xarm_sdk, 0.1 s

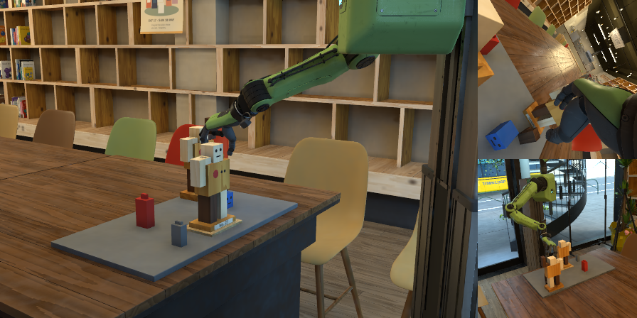R 393 -560 184, 5 -44 -90, 95 -25 17, 52, tips 15 13 124, 24 80 125, 6 80 125, -10 40 66. Base. Camera 250 897 470, 6 -98 -21, -100 -6 0
arm.set_servo_cartesian([393.2, -559.7, 184.5, 169.0, 24.1, 70.5])
arm.set_gripper_position(458)
arm.move_thumb(14.7, 13.2, 124.2)
arm.move_index(23.7, 79.7, 125.1)
arm.move_middle(5.9, 80.0, 125.3)
arm.move_ring(-9.9, 40.0, 65.7)
base.move(0.0, 0.0, 0.0)

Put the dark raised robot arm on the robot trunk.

arm.set_servo_cartesian([385.6, -579.1, 166.2, 169.5, 24.0, 61.7])
arm.move_thumb(14.8, 13.2, 124.3)
arm.move_index(23.7, 79.9, 125.1)
arm.move_ring(-9.7, 40.8, 64.9)
